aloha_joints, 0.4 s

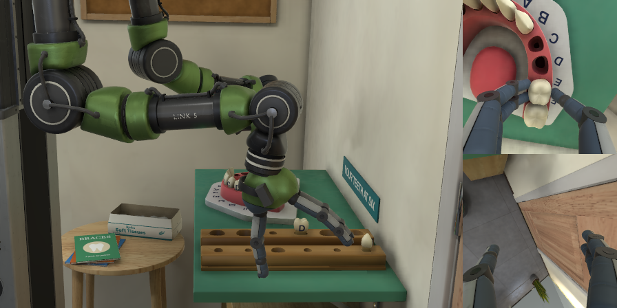R joints 6 -4 101 0 -107 0, 488 -264 169, 50 -5 -87, 86 -9 50, 126, tips 0 -75 146, 12 74 147, -12 74 147. L joints 39 4 75 -41 -68 -98, 367 534 69, 1 1 -100, -32 95 1, 30, tips 0 25 145, 12 -22 147, -12 -22 147. Torso joints 845. Base. Camera 473 -1195 581, -10 96 -27, 99 11 2
[0.673, 0.069, 1.309, -0.710, -1.193, -1.705, 0.24, 0.000, 0.025, 0.145, 0.012, -0.022, 0.147, -0.012, -0.022, 0.147, 0.106, -0.063, 1.767, -0.002, -1.876, -0.006, 1.00, 0.000, -0.075, 0.146, 0.012, 0.074, 0.147, -0.012, 0.074, 0.147, 0.845, 0.000, 0.000, 0.000]

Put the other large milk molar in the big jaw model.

[0.672, 0.053, 1.381, -0.697, -1.233, -1.745, 0.31, 0.000, 0.028, 0.145, 0.012, -0.028, 0.147, -0.012, -0.028, 0.147, 0.106, -0.064, 1.767, -0.002, -1.876, -0.007, 1.00, 0.000, -0.075, 0.146, 0.012, 0.074, 0.147, -0.012, 0.074, 0.147, 0.845, 0.000, 0.000, 0.000]
